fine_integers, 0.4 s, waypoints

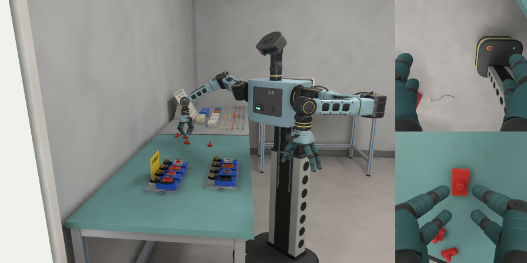R 185 -659 76, 0 1 -100, 99 -11 0, 26, tips 19 -21 131, 19 21 131, -19 21 131, -19 -21 131. L 373 398 199, 0 0 -100, 0 -100 0, 112, tips 19 66 131, 19 -66 131, -19 -66 131, -19 66 131. Base. Camera 1345 1060 621, -57 -78 -25, -80 60 -3
18519,-65941,7595,-23328,-20916,-178,2560,1854,-2108,13070,1857,2073,13127,-1857,2082,13098,-1857,-2085,13119,37250,39814,19949,-31413,-22,24,11170,1857,6609,13104,1857,-6608,13104,-1857,-6608,13104,-1857,6611,13103,0,0,0

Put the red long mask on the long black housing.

18131,-67292,7359,-24097,-20055,-37,2566,1854,-2111,13067,1857,2084,13134,-1857,2138,13123,-1857,-2108,13140,37249,39834,19943,-31422,-22,17,11170,1857,6610,13104,1857,-6608,13104,-1857,-6608,13104,-1857,6614,13101,15,0,5
